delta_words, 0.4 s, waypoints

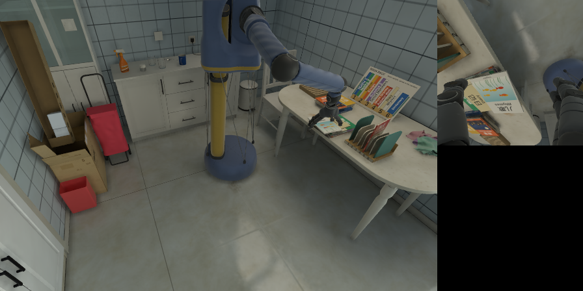R 723 883 1279, 19 94 27, -98 17 12, 152, tips 0 -97 174, 15 96 176, -15 95 175. Base. Camera 1754, 1 64 77, 100 -1 0

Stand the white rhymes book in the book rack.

R right 75 up 16 away 101 tipnear 18 ccw 22 tipleft 8t500500500i500499500m500500500 B500500500
